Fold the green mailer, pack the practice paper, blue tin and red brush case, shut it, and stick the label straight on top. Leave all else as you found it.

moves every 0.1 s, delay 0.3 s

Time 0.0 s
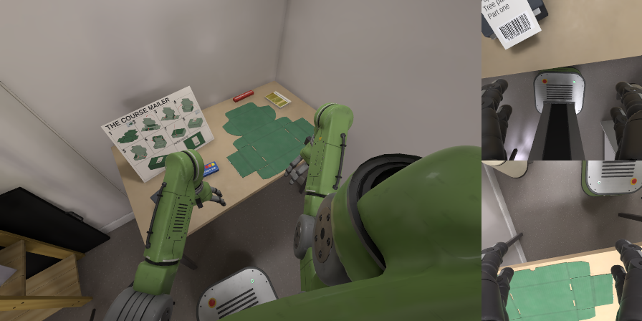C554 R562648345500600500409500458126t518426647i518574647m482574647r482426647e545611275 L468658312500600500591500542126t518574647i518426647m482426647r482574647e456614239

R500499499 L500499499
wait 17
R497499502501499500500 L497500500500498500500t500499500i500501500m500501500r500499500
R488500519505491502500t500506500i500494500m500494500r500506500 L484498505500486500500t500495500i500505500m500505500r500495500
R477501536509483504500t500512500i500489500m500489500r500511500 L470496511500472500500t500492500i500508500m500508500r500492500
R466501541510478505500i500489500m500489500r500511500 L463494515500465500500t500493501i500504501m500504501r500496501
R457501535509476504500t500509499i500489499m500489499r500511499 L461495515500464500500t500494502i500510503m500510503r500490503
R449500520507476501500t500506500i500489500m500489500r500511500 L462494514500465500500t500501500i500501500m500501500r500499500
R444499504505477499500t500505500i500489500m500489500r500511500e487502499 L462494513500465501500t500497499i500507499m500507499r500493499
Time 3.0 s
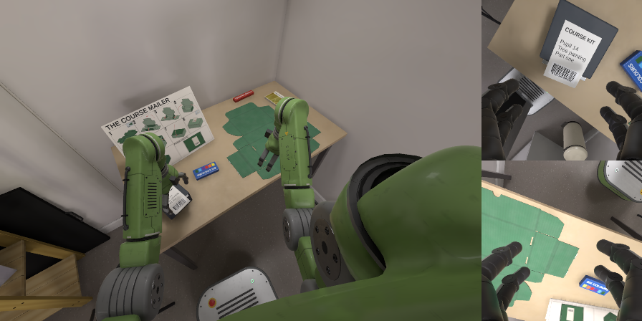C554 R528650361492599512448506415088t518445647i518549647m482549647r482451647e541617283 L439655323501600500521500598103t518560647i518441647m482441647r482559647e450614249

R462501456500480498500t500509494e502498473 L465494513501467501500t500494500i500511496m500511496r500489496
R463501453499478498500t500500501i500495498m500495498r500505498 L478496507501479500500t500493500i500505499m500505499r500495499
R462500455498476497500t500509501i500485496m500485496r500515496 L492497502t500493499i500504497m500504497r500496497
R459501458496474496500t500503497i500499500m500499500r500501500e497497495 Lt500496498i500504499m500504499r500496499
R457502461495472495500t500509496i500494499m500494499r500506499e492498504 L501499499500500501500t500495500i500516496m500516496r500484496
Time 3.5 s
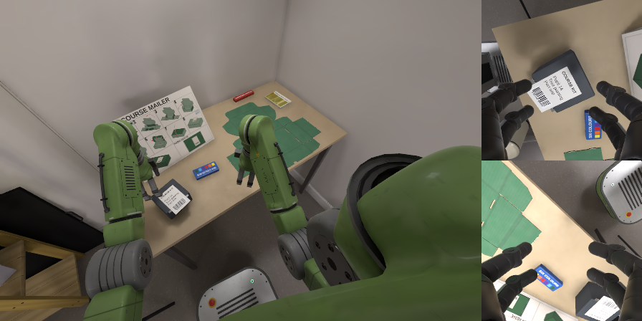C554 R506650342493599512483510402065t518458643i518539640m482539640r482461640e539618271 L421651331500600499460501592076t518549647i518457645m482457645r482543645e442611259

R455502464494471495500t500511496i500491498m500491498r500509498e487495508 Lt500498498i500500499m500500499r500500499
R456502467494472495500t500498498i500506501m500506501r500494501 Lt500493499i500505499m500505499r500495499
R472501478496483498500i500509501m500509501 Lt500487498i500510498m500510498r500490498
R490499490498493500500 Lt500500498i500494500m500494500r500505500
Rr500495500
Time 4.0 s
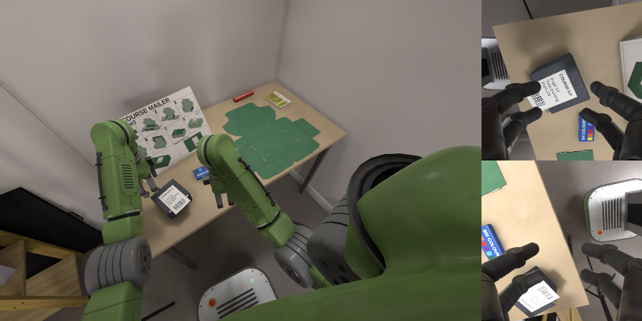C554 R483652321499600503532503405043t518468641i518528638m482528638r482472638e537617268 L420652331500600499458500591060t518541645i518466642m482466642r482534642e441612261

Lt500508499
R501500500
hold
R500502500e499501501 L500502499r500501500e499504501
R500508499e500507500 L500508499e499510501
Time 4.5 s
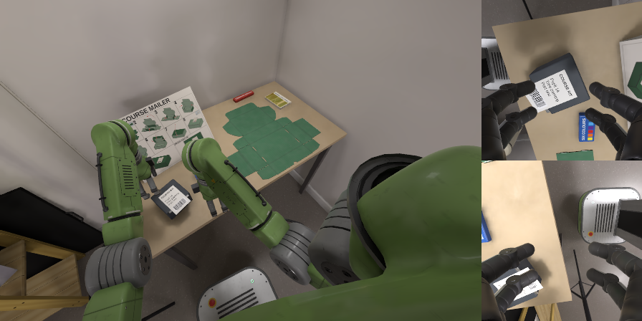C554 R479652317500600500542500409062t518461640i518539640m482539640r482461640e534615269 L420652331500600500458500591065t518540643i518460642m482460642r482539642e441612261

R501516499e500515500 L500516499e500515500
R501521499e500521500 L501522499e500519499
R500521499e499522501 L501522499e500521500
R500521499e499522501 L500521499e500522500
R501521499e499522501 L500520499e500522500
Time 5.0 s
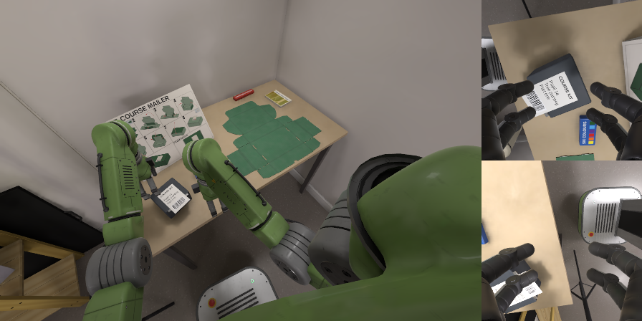C554 R479653317500600500542500409062t518461640i518539640m482539640r482461640e534614269 L420653331500600500458500591067t518541643i518459642m482459642r482540642e441611261

R501522499e500522500 L500521499e500523500
R500520499e499521501 L501519499e500521501
R500515499e498517502 L501514499e499517502
Re499509501 L501507499e499510501
Le500503502
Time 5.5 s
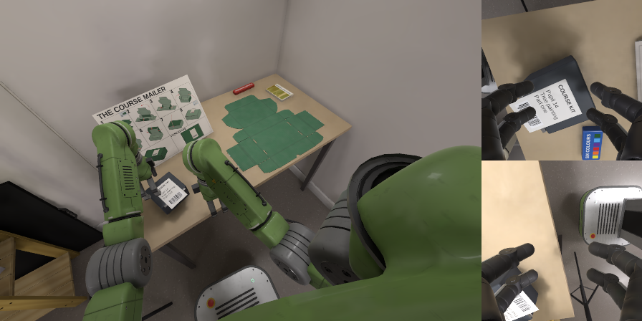C554 R479653317500600500542500409062t518461640i518539640m482539640r482461640e534614269 L420653331500600500458500591067t518541643i518459642m482459642r482540642e441611260

hold
R501500499 L500500499
hold
hold
B502495500
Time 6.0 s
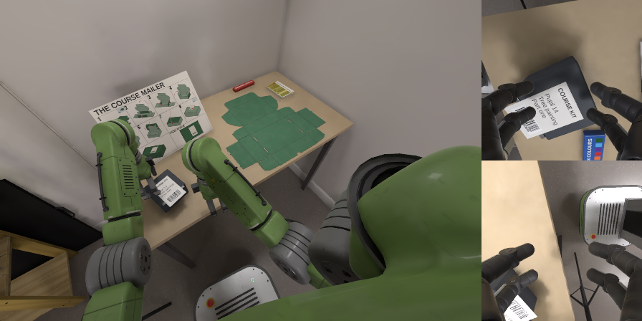C554 R479652317500600500542500409062t518461640i518539640m482539640r482461640e534614269 L420652331500600500458500591067t518541643i518459642m482459642r482540642e441612261

B505487499
B509478498
B513469497
B517460497
B519453496
B522447496
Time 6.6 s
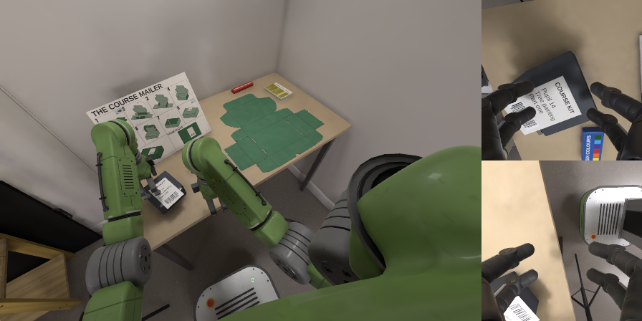C553 R480652318500600500542500409062t518461640i518539640m482539640r482461640e536615271 L421652332500600500458500591067t518541643i518459642m482459642r482540642e443612262

B524442495
B525438495
B526436495
B527434495
B527434494
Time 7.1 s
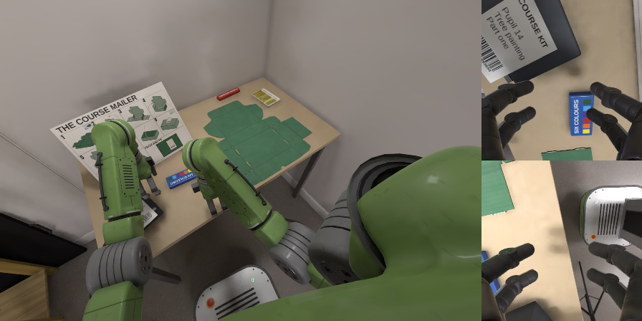C554 R479652317500600500542500409062t518461640i518539640m482539640r482461640e535614270 L420652331500600500458500591067t518541643i518459642m482459642r482540642e441612261

B526436494
B525439495
B523444496
B521449496
B518456496
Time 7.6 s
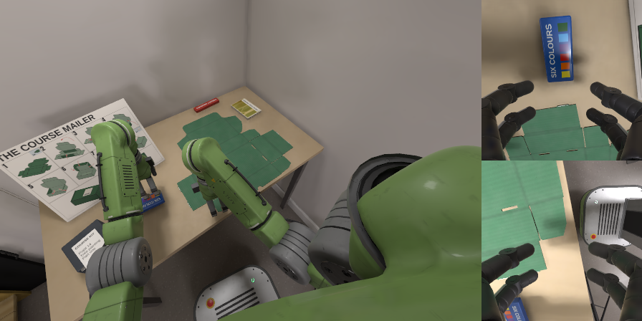C554 R479652317500600500542500409062t518461640i518539640m482539640r482461640e534614269 L420652331500600499458500591067t518541643i518459642m482459642r482540642e441612260

B515463497
B511472498
B508480498
B504490499
hold
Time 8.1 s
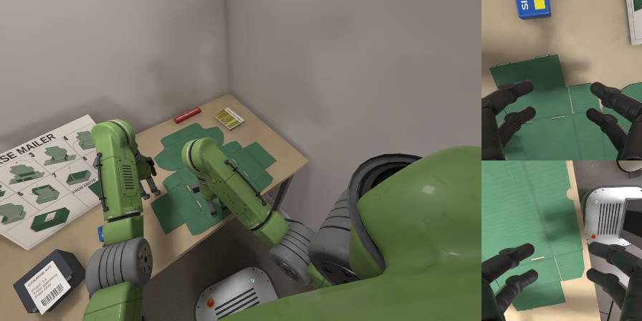C554 R479652316499600500542500409062t518461640i518539640m482539640r482461640e533614268 L420652331500600499458500591067t518541643i518459642m482459642r482540642e440612260

hold
R510514496505492502500e499499501 L516507508500496500500e506501507 B500500500
R523528497509485505500 L535515521500491500500
R527534497510485507500 L545518527501489500500
R521533497507488505500 L546517527501490500500
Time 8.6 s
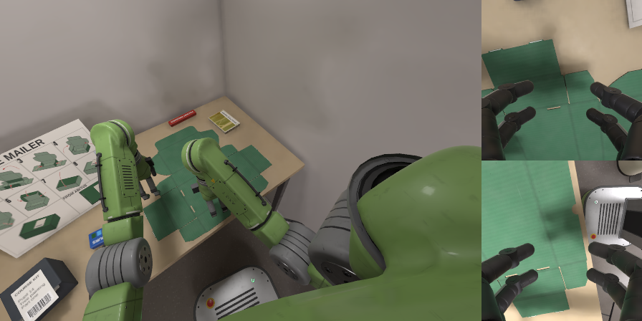C554 R479652317500600500542500409062t518461640i518539640m482539640r482461640e534614269 L420652331500600500458500591067t518541643i518459642m482459642r482540642e441612260

R511532498503493501500 L541521523502490499500
R503529499500497499500 L533525519503491498500
R499518499 L520531512504494496500
Re497512503 L509534505504498495500
Re497510503 L502529500504499496500
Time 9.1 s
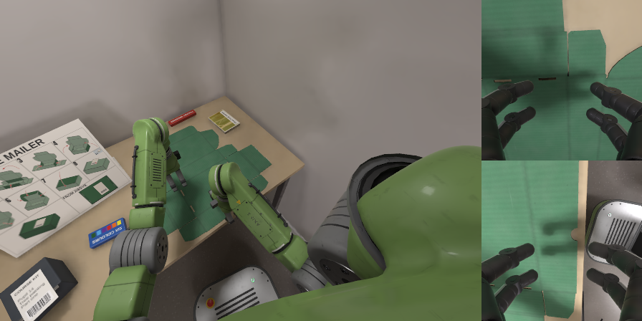C554 R487668316492599511560514422062t518461640i518539640m482539640r482461640e546624257 L439661343500600499443500582067t518541643i518459642m482459642r482540642e447616269

L500522498
L500518498
L500519498
L500519498i500501502
L500519497i500502503
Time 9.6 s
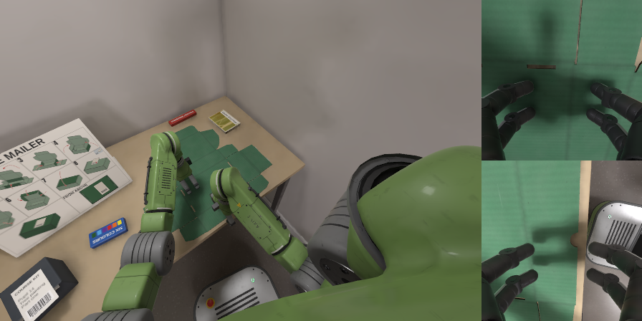C554 R488672316492599510561513422062t518461640i518539640m482539640r482461640e547628258 L445676347505600504438500579067t518541643i518458642m482459642r482540642e449623268

hold
Li500502504
Lt500501502i500503505m500501501
hold
R499500502 Li500503505
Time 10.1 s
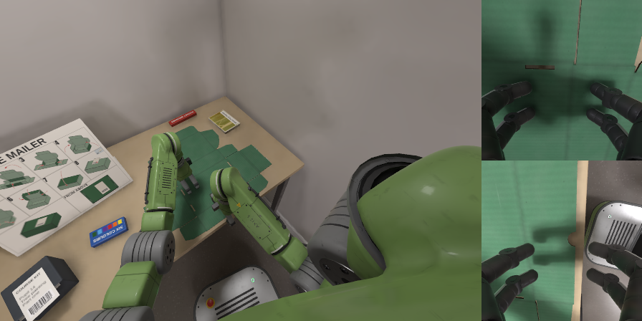C553 R488672317492599510561513422062t518461640i518539640m482539640r482461640e546628259 L445676349504600505438499579067t519540642i518457640m482459642r482540642e448623271

R498501503 Li500503505
Li500503505
R499501503
Lt499501502i500503505
hold
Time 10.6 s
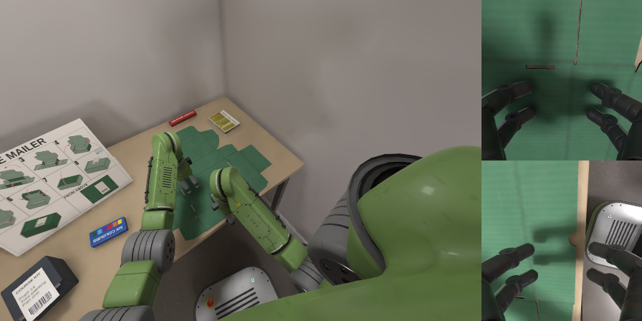C553 R487672317492599510561513422062t518461640i518539640m482539640r482461640e546628260 L445676349504600504439499579067t519541642i518458641m482459643r482540642e448623271

R499505504
R499513507499501500500 L500521497
R497515510 L500522497i500503504
R495509511 L501522497
R494503511 L501522496t500502500
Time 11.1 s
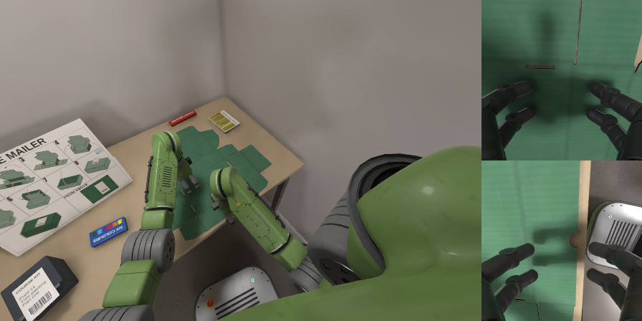C553 R487674318492599510561513422062t518461640i518539640m482539640r482461640e546628260 L445676349504600504438499579067t518541643i518458642m482459643r482540642e448623272

R493502511i500497500 L502522496501501498500i500503504
R494502510i500493500
R496502507500499500500i500489500
Rt500502499m500495500r500503500 Lt500499500
R498502504502500501500t500506498i500482499m500490499r500508499 Lt500498500i500500504
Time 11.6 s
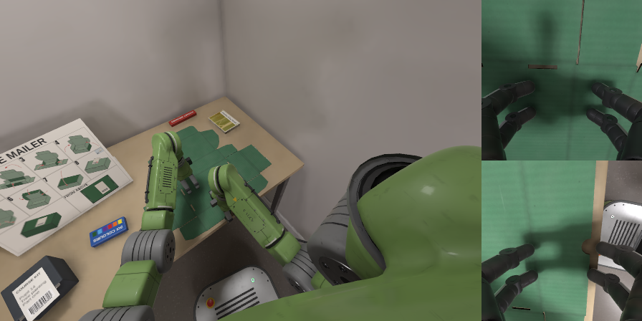C553 R485676322493599509560512421072t518461640i518549640m482540640r482461640e542629263 L445676349504600504438500579067t519543643i518461642m482459643r482540642e448623272

R498501504503500502500t500510497i500475498m500484497r500514497 Li500499505
R499501503503500502500t500514496i500467495m500476494r500520495 Lt499497501
R498501504503500502500t500512497i500466494m500476494r500517495 Li500498505
R497501505503499503500t500513495i500459489m500470490r500519493 Lt499496501
R496500507503499503500t500488502i500490493m500501494r500486497
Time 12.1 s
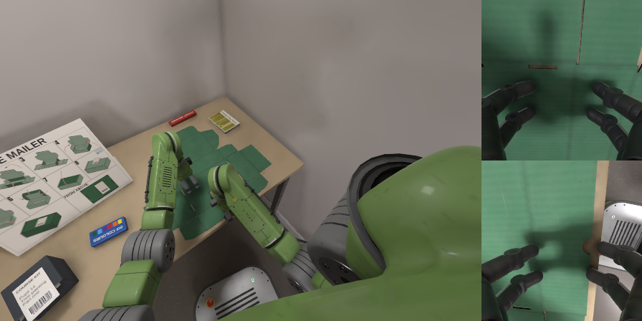C553 R485676322492599510560513421063t518469638i518548640m482537639r482471638e542629263 L445676349505600503439500579067t519543643i518461642m482459643r482540642e448623272

R495499509504500503500t500487499i500490491m500503493r500482499 L500522498t500495500i500496504
R494498510505500503500t500488498i500498500m500509501r500482498 Li500495505
R496497506504500503500t500498496i500487493m500499496r500493498 Lt500495499i500495504
R498497503503499503500t500502497i500489500m500498500r500497500 Lt500496500
R499498502503499503500t500503500i500480498m500490497r500504500
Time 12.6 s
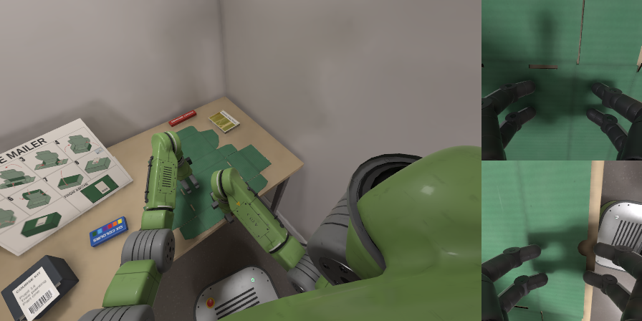C553 R486677321490599513560517422062t518467636i518546636m482535634r482471633e545630261 L445676349504600504439500579066t518542643i518460642m482459643r482540642e448623272

R499498502503500502500t500505499i500483498m500488497r500508498
R500499501503500502500i500487498m500489497r500510497
R500498501503500502500t500497500i500502497m500502498r500498499
R500498501503500502500t500499499i500502497m500503499r500497500
R500497501503500503500 Lt500498501
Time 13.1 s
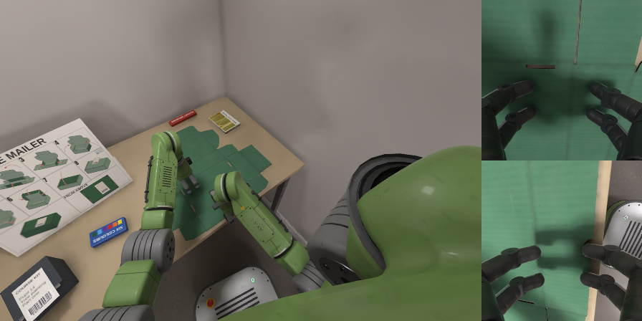C553 R486675321485597519559524423042t518471632i518529634m482527632r482473631e548631258 L445676349505600503439500579066t518540642i518458642m482459643r482540642e448623271

R500497501502500502500
R499496502502500502500 Li500498505
R498496503503500502500
R499496503503500502500
R499496503502500502500 Li500497505
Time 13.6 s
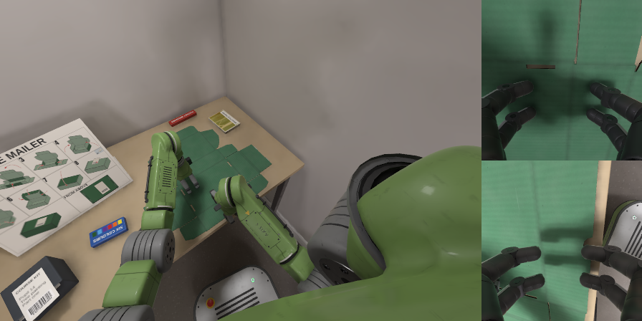C553 R486673321481595524558530425042t518471631i518529631m482529631r482472630e551631255 L445676349504600504439500579066t518540643i518459642m482459643r482540642e448623271

R498495503
R498495503502500501500
R498496503
Lt500498500
R503507498t500499500i500501500m500502500r500498500
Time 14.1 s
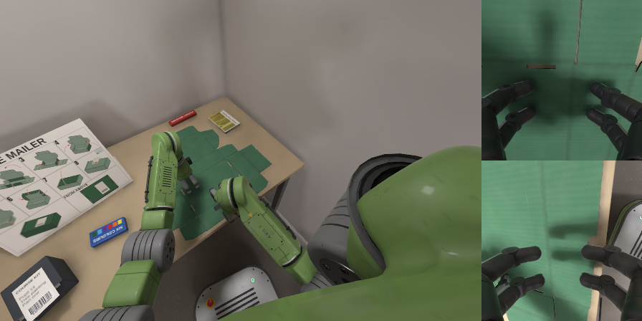C553 R485670322478593528557536426042t518471631i518529631m482529631r482472630e552631254 L445676349504600504439500579066t518541643i518459642m482459643r482540642e448623271

R509520489
R511523487
R506513493i500501500
hold
R499501502 Li500496504
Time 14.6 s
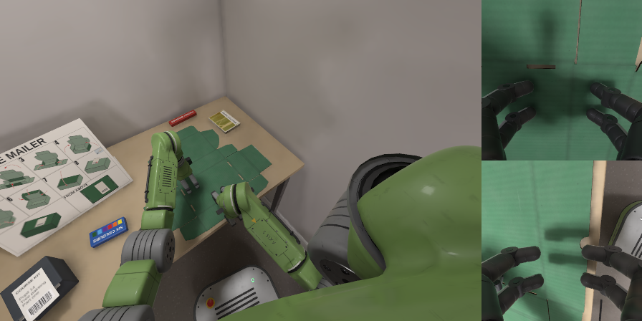C553 R488674319478593529557537426044t518470631i518530631m482530631r482470630e556631251 L445676349505600503439500579066t519541643i518459642m482459643r482540642e448623271

hold
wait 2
R499502502
hold
hold
Li500496504
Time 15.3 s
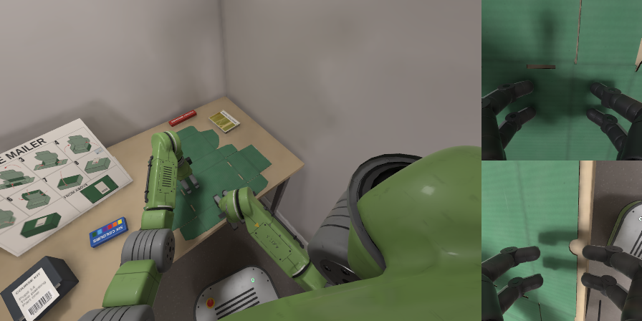C553 R489676318478593529557537426045t518470631i518530631m482530631r482470630e558631249 L445676349505600503439500579066t519541643i518459642m482459643r482540642e448623271

hold
R500501502499500500500t500498501i500502501m500502501r500498502 Lt499499501i500496505
R498502504494500496500t500496504i500504504m500504504r500496504
R496503506489500492500t500498501i500502501m500502501r500498501
R495503507486500490500t500496505i500506507m500506507r500494507
R495502507486500490500t500495506i500506507m500505507r500494507 Li500495504
R494501509491500493500i500505506m500505506 Li500495504
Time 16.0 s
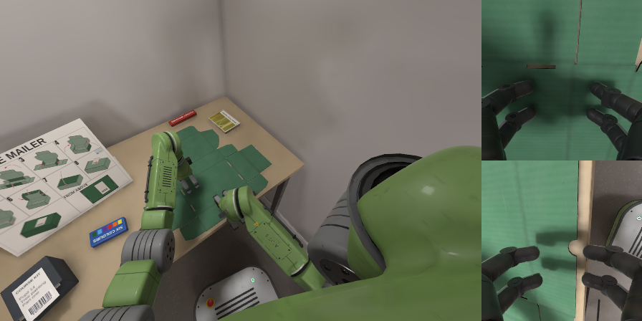C553 R488676318479594527557534425048t518468632i518532632m482532632r482468632e556631250 L445676349505600504439500579066t518541643i518459642m482459643r482540642e448623272

R493501510i500503503m500502503 Li500495504
R493502511t500498502i500501502m500501502 Lt500499500
R494502511t500499500 Li500495504
R496503507t500501500m500499501
Rt500500499
